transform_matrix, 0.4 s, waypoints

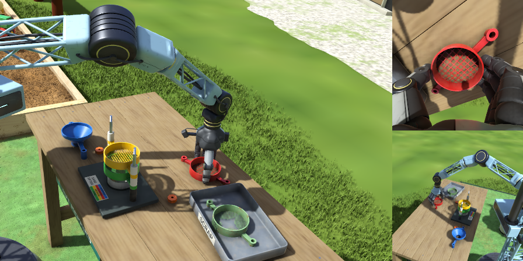R 574 663 787, 1 -1 -100, -55 83 -1, 110, tips 0 -69 176, 30 60 178, 0 65 178, -30 59 178. Base. Camera 1096 -392 1652, -41 75 -52, 83 54 12
matrix: -0.835 -0.551 0.006 0.574 -0.551 0.835 -0.006 0.663 -0.002 -0.009 -1.000 0.787; gripper: 0.110; thumb: 0.000 -0.069 0.176; index: 0.030 0.060 0.178; middle: 0.000 0.065 0.178; ring: -0.030 0.059 0.178
base: 0.000 0.000 0.000

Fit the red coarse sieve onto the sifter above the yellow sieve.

matrix: -0.839 -0.544 0.007 0.568 -0.544 0.839 -0.002 0.655 -0.004 -0.006 -1.000 0.809; gripper: 0.093; thumb: 0.000 -0.046 0.176; index: 0.030 0.048 0.178; middle: 0.000 0.049 0.178; ring: -0.030 0.047 0.178
